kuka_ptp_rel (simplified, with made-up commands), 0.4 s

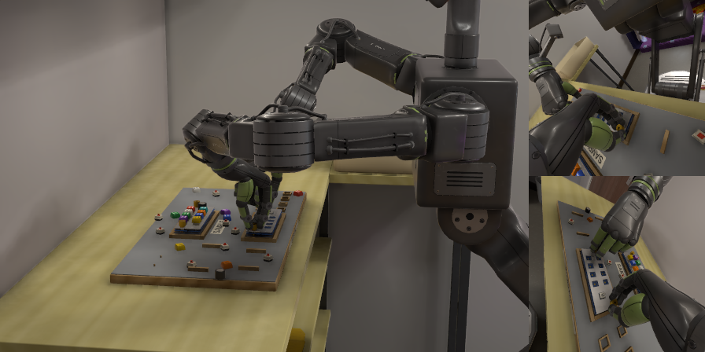R joints 111 42 -120 127 63 -42 55, 404 -68 53, -1 0 -100, 71 70 -1, 5, tips 16 38 123, 24 58 125, 6 58 124, -10 43 56, -22 42 51. L joints 93 34 -99 92 129 -72 -79, 408 71 54, -1 -1 -100, 62 78 -1, 5, tips 16 -36 124, 24 -56 125, 6 -56 126, -10 -42 56, -22 -41 51. Torso joints 339. Base. Camera 175 1693 581, 13 -96 -26, -99 -13 0

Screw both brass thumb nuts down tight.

R: PTP_REL {A1 -4.27, A2 -10.30, A3 5.79, A4 2.96, A5 -7.38, A6 -30.40, A7 44.34}
R: GRIP(0.0)
R: SET_index({index_x 0.4, index_y -2.2, index_z -0.1})
R: SET_middle({middle_x 0.0, middle_y -1.3, middle_z 0.0})
L: PTP_REL {A1 -1.10, A2 -11.74, A3 0.85, A4 -11.50, A5 -1.14, A6 -21.64, A7 -28.62}
L: GRIP(0.0)
L: SET_thumb({thumb_x 0.0, thumb_y -1.3, thumb_z -0.6})
L: SET_index({index_x -0.1, index_y 0.6, index_z -0.9})
L: SET_ring({ring_x 0.4, ring_y -0.8, ring_z -1.1})
SET_torso({t1 2.9})
